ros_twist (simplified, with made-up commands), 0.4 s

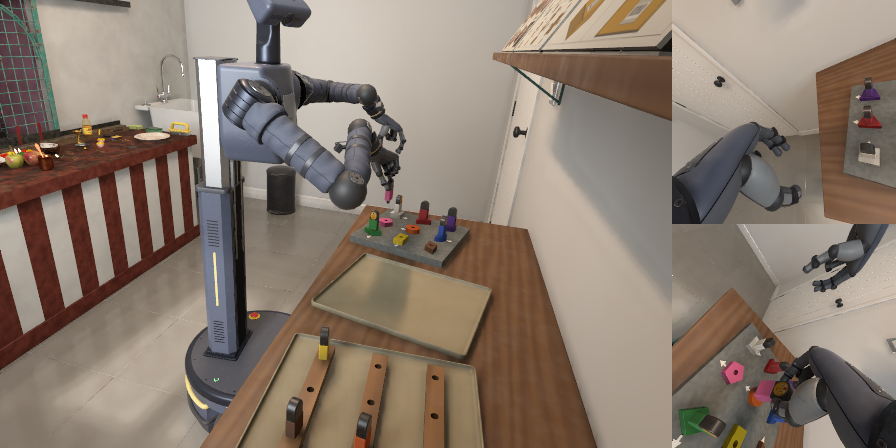R 433 84 179, 41 -14 -90, 33 94 0, 12, tips 15 29 124, 15 66 125, 7 45 63, -10 43 56, -22 42 51. L 418 331 242, 0 0 -100, -92 -38 0, 51, tips 15 -13 124, 24 -79 125, 6 -80 125, -10 -40 66, -21 -39 60. Base. Camera 464 -1286 597, -13 91 -39, 98 17 5

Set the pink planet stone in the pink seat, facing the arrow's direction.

right_twist: {linear: {x: -0.005, y: 0.081, z: -0.110}, angular: {x: -0.01, y: 0.01, z: -0.04}}
right_gripper: {position: 0.000}
right_thumb: {thumb_x: 0.000, thumb_y: 0.000, thumb_z: 0.000}
right_index: {index_x: 0.000, index_y: 0.000, index_z: 0.000}
right_middle: {middle_x: 0.000, middle_y: 0.000, middle_z: 0.000}
right_ring: {ring_x: 0.000, ring_y: 0.000, ring_z: 0.000}
right_little: {little_x: 0.000, little_y: 0.000, little_z: 0.000}
left_twist: {linear: {x: 0.000, y: 0.000, z: 0.000}, angular: {x: 0.00, y: 0.00, z: 0.00}}
left_gripper: {position: 0.052}
left_thumb: {thumb_x: 0.000, thumb_y: 0.000, thumb_z: 0.000}
left_index: {index_x: 0.000, index_y: 0.000, index_z: 0.000}
left_middle: {middle_x: 0.000, middle_y: 0.000, middle_z: 0.000}
left_ring: {ring_x: 0.000, ring_y: 0.000, ring_z: 0.000}
left_little: {little_x: 0.000, little_y: 0.000, little_z: 0.000}
cmd_vel: {linear: {x: 0.000, y: 0.000}, angular: {z: 0.000}}
